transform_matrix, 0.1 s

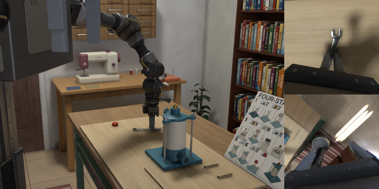R 425 -435 537, 0 0 -100, 0 -100 0, 110. L 352 546 24, 0 0 -100, 36 -93 0, 14. Base. Camera 622 -879 579, -21 94 -26, 98 22 0
right matrix: 1.000 0.000 0.001 0.425 0.000 -1.000 0.001 -0.435 0.001 -0.001 -1.000 0.537; gripper: 0.110
left matrix: 0.934 0.356 0.000 0.352 0.356 -0.934 0.001 0.546 0.001 0.000 -1.000 0.024; gripper: 0.014
base: 0.000 0.000 0.000

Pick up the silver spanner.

left matrix: 0.931 0.364 0.000 0.352 0.364 -0.931 0.000 0.546 0.000 0.000 -1.000 0.023; gripper: 0.011
